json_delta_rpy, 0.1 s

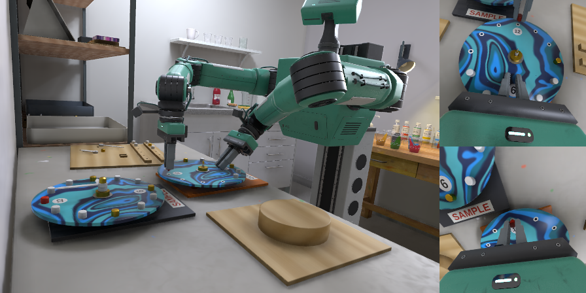R 653 20 66, 0 1 -100, -9 -100 -1, 12. L 478 16 52, 69 0 -72, 0 -100 0, 13. Base. Camera 962 800 292, -51 -84 -19, -86 50 8

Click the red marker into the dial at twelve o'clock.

{"right": {"position": {"x": -0.2, "y": 0.4, "z": -3.4}, "grip": 0.00}}
